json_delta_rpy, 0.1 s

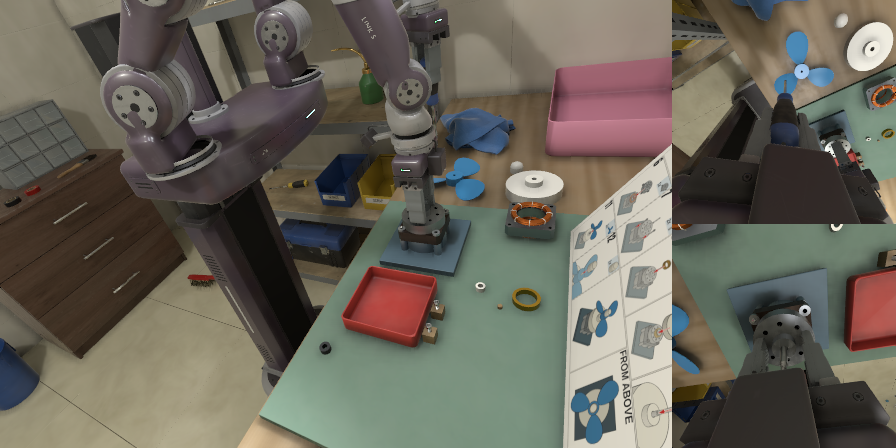R 398 -21 104, 1 1 -100, -2 -100 -1, 44. L 352 243 256, 0 0 -100, 77 -63 0, 29. Base. Camera 584 -545 497, -49 66 -57, 87 43 -24

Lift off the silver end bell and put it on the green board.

{"right": {"position": {"x": -0.1, "y": -0.3, "z": 0.1}, "grip": 0.04}, "left": {"grip": 0.00}}
